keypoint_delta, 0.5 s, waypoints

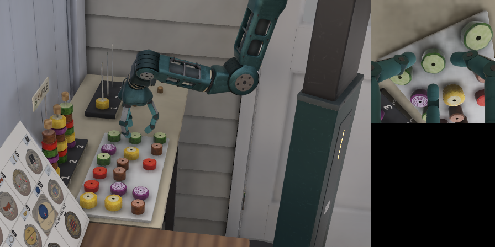R -103 839 1471, 0 100 0, 51 0 -86, 55, tips 0 -36 153, 31 18 152, -31 18 153. Base. Camera 894, 3 48 87, 100 -6 0

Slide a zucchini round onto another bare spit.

R500522501506500489495500508t500506500i496498500m505497500 B500500500
